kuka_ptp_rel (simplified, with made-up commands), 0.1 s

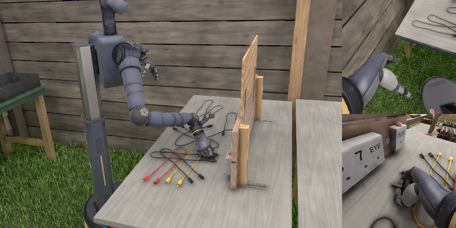R joints -17 45 -5 97 -3 -84 150, 357 -570 -4, 44 -25 -86, -51 -86 -1, 4, tips 18 33 106, 18 60 107, 6 44 73, -10 41 65, -22 39 59. L joints 21 92 -39 125 78 -50 50, 389 331 192, -27 -34 -90, -95 -8 31, 96, tips 15 12 123, 21 -106 124, 4 -106 125, -13 -107 122, -28 -104 102. Torso joints 782. Base. Camera -420 -1781 828, 38 84 -38, 90 -43 -5

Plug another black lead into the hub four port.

R: PTP_REL {A1 -0.10, A2 0.02, A3 0.05, A4 0.09, A5 0.01, A6 -0.01, A7 0.03}
R: GRIP(0.0)
R: SET_thumb({thumb_x 0.6, thumb_y 3.0, thumb_z -2.2})
R: SET_index({index_x 0.4, index_y -2.8, index_z -2.0})
L: PTP_REL {A1 -0.01, A2 0.07, A3 -0.02, A4 0.06, A5 -0.01, A6 0.07, A7 0.04}
